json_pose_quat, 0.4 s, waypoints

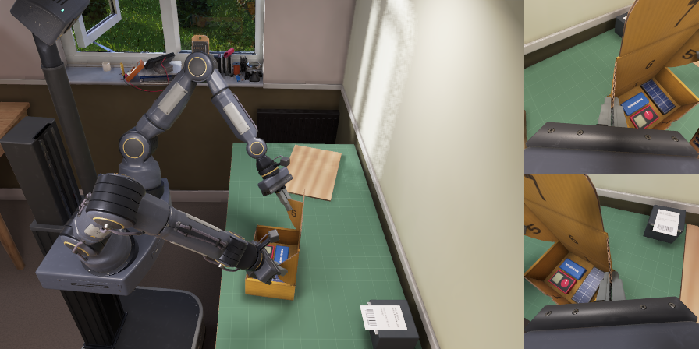R 573 -177 161, 59 35 -73, 52 -86 1, 2. L 587 90 160, 55 -42 -73, -61 -79 0, 2. Base. Camera 559 -904 1078, -5 78 -62, 100 8 2
{"right": {"position": [0.573, -0.177, 0.161], "rotation": [0.096, -0.895, -0.251, -0.356], "gripper": 0.002}, "left": {"position": [0.587, 0.090, 0.160], "rotation": [0.117, 0.879, -0.299, 0.351], "gripper": 0.002}, "base": [0.000, 0.000, 0.000]}

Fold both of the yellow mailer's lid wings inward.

{"right": {"position": [0.566, -0.153, 0.160], "rotation": [0.016, -0.928, -0.044, -0.369], "gripper": 0.000}, "left": {"position": [0.576, 0.068, 0.158], "rotation": [0.037, 0.926, -0.092, 0.365], "gripper": 0.000}}
